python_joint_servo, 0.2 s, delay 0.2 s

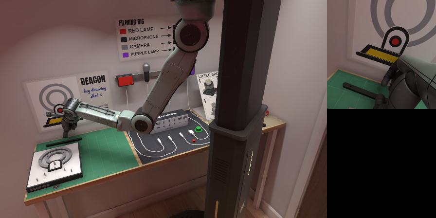R joints -25 23 80 -29 -70 71, 725 221 866, 23 23 -95, 79 -61 4, 10, tips 22 35 129, 23 76 131, 8 52 90, -13 49 80. Torso joints 678. Base. Camera -313 674 1493, 55 -70 -45, -80 -60 -3
arm.servo_j([-0.443, 0.405, 1.388, -0.500, -1.223, 1.234])
arm.gripper.move(0.010)
arm.move_thumb(0.022, 0.035, 0.129)
arm.move_index(0.023, 0.076, 0.131)
arm.move_middle(0.008, 0.052, 0.090)
arm.move_ring(-0.013, 0.049, 0.080)
torso.move(0.678)
base.move(0.000, 0.000, 0.000)

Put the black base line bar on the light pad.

arm.servo_j([-0.430, 0.429, 1.321, -0.496, -1.203, 1.232])
arm.gripper.move(0.009)
arm.move_thumb(0.022, 0.036, 0.129)
arm.move_index(0.023, 0.075, 0.131)
arm.move_middle(0.008, 0.053, 0.090)
arm.move_ring(-0.013, 0.048, 0.080)
